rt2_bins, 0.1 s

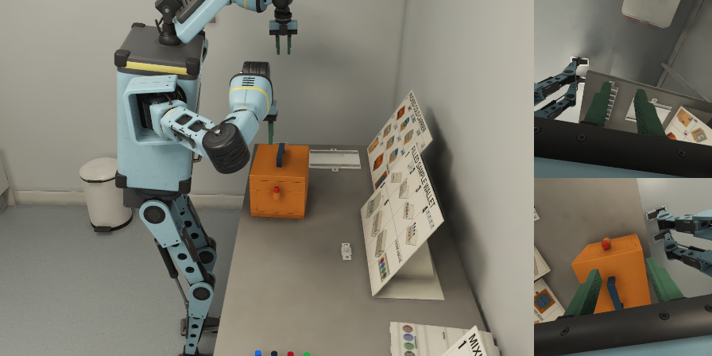R 286 -241 304, 1 0 -100, -99 17 -1, 59. L 413 443 356, 1 0 -100, 100 -6 1, 32. Base. Camera 253 -1684 1036, 3 86 -51, 100 -5 -2

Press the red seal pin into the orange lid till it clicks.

1 128 128 128 128 128 128 117 128 128 128 128 128 128 182 128 128 128
